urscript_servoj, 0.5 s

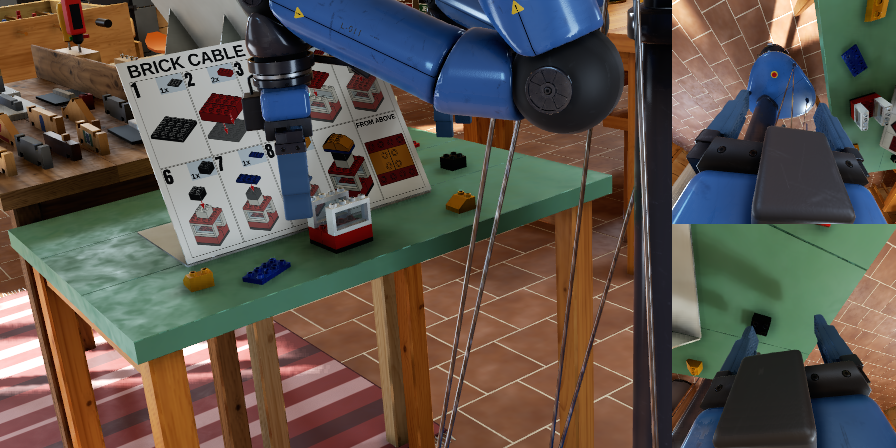R joints 28 2 100 0 -102 -38, 407 -387 65, 0 0 -100, 17 -99 0, 82. L joints 5 -29 142 0 -113 35, 244 230 154, 0 0 -100, 64 -77 0, 94. Torso joints 717. Base. Camera -399 967 460, 59 -73 -34, -80 -60 -10
servoj([0.4839, 0.0386, 1.7366, -0.0008, -1.7773, -0.6545]) # right
rq_move(33) # right
servoj([0.0906, -0.5014, 2.4789, 0.0029, -1.9776, 0.6091]) # left
rq_move(0) # left
set_torso([0.717])
set_base([0.000, 0.000, 0.0000])

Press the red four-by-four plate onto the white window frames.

servoj([0.4187, 0.3799, 1.2058, -0.0004, -1.5858, -0.3033]) # right
set_base([0.000, 0.000, 0.0002])
